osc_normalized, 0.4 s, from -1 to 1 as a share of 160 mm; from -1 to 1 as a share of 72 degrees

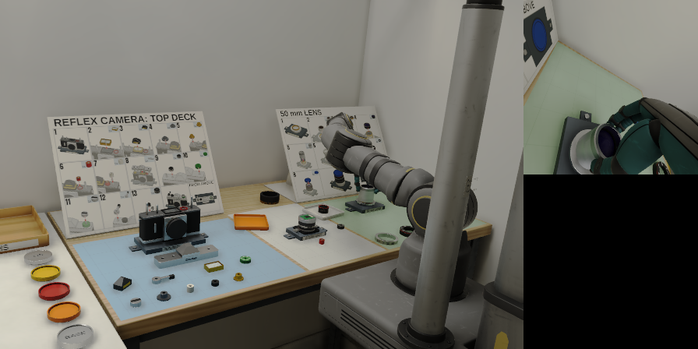R 518 -278 61, 1 0 -100, -55 -83 -1, 39, tips 9 14 104, 18 65 105, 3 65 105. Base. Camera -487 790 499, 80 -54 -28, -55 -84 6

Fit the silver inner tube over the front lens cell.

[-0.004, -0.009, 0.000, 0.002, 0.001, 0.057, -0.02, -0.047, -0.186, 0.045, 0.009, 0.123, 0.027, 0.003, 0.072, 0.015, 0.000, 0.000, 0.000]
